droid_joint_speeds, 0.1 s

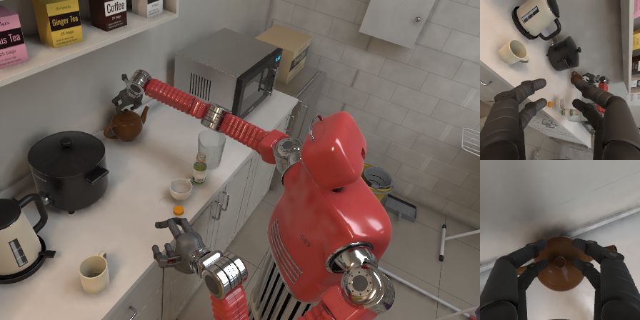R joints 68 63 -35 42 -143 73 -53, 529 -855 161, 24 -53 -81, -91 -42 0, 39, tips 19 -28 147, 18 27 147, -18 27 147, -18 -27 147. L joints 47 10 -18 127 -121 92 -22, 474 -12 317, 41 -81 -42, -18 -52 84, 44, tips 18 30 147, 18 -30 147, -18 -30 147, -18 30 147. Torso joints 481. Camera 564 553 1080, -31 -70 -64, -95 28 16

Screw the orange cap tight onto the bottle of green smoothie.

[0.01, 0.15, 0.01, 0.40, 0.05, 0.32, 0.12, 0.57, 0.000, -0.018, 0.000, 0.000, 0.021, 0.000, 0.000, 0.021, 0.000, 0.000, -0.022, 0.000, 0.00, 0.00, 0.00, 0.00, 0.00, 0.00, 0.00, 0.65, 0.000, 0.000, 0.000, 0.000, 0.000, 0.000, 0.000, 0.000, 0.000, 0.000, 0.000, 0.000, 0.000]
